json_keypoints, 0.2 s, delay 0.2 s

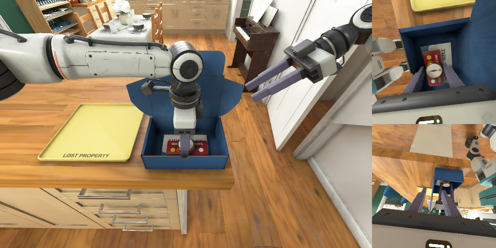R 537 -197 176, -1 76 -64, -100 1 3, 50. L 445 3 42, 0 0 -100, 100 0 0, 62. Base. Head 0 45. Camera 151 0 427, 71 0 -71, 0 -100 0
{"right": {"points": [539.1, -288.8, 253.0, 572.3, -197.4, 174.5, 502.4, -196.6, 177.0]}, "left": {"points": [445.0, 2.6, 162.3, 485.6, 2.8, 42.2, 404.0, 2.7, 42.4]}, "base": [0.0, 0.0, 0.000], "head": [0.000, 0.786]}

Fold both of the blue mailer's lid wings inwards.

{"left": {"points": [440.7, 13.1, 224.2, 475.2, 11.3, 104.1, 405.5, 11.2, 104.3]}}
